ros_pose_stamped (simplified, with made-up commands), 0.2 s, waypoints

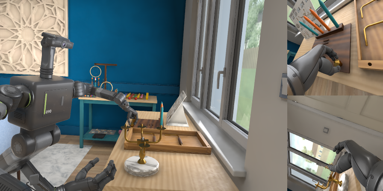R 583 -278 169, 11 90 41, 99 -15 5, 50, tips 15 14 125, 24 79 125, 6 79 125, -10 40 66, -21 39 59. L 297 582 56, 0 0 -100, -65 -76 0, 25, tips 15 -26 124, 23 -66 126, 6 -67 126, -10 -40 66, -21 -39 60. Base. Camera 939 -850 499, -36 92 -14, 93 37 5
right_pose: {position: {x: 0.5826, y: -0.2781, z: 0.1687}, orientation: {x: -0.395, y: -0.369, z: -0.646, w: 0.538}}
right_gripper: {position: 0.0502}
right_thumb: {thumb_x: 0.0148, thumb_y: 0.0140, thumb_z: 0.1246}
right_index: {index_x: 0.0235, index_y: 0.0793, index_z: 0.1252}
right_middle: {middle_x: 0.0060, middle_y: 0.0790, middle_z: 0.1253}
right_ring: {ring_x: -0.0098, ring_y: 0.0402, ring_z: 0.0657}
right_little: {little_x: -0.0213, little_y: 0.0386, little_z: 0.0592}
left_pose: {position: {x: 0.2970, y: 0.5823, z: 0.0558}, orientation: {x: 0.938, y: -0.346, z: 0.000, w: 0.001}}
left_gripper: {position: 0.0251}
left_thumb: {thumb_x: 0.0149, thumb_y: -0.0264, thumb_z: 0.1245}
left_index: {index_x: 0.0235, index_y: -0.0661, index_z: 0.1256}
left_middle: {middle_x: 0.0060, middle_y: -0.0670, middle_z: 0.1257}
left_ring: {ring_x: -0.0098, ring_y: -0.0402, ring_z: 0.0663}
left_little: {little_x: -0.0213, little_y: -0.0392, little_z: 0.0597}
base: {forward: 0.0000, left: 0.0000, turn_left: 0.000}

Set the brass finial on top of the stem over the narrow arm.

right_pose: {position: {x: 0.5827, y: -0.2781, z: 0.1687}, orientation: {x: -0.395, y: -0.369, z: -0.646, w: 0.538}}
right_gripper: {position: 0.0500}
right_thumb: {thumb_x: 0.0148, thumb_y: 0.0141, thumb_z: 0.1246}
right_index: {index_x: 0.0235, index_y: 0.0794, index_z: 0.1252}
right_middle: {middle_x: 0.0060, middle_y: 0.0789, middle_z: 0.1253}
right_ring: {ring_x: -0.0098, ring_y: 0.0410, ring_z: 0.0653}
right_little: {little_x: -0.0210, little_y: 0.0386, little_z: 0.0592}
left_pose: {position: {x: 0.2975, y: 0.5818, z: 0.0450}, orientation: {x: 0.938, y: -0.346, z: 0.000, w: 0.000}}
left_gripper: {position: 0.0081}
left_thumb: {thumb_x: 0.0149, thumb_y: -0.0314, thumb_z: 0.1245}
left_index: {index_x: 0.0235, index_y: -0.0601, index_z: 0.1256}
left_middle: {middle_x: 0.0060, middle_y: -0.0650, middle_z: 0.1257}
left_ring: {ring_x: -0.0098, ring_y: -0.0402, ring_z: 0.0655}
left_little: {little_x: -0.0210, little_y: -0.0395, little_z: 0.0601}
base: {forward: 0.0000, left: 0.0001, turn_left: 0.000}
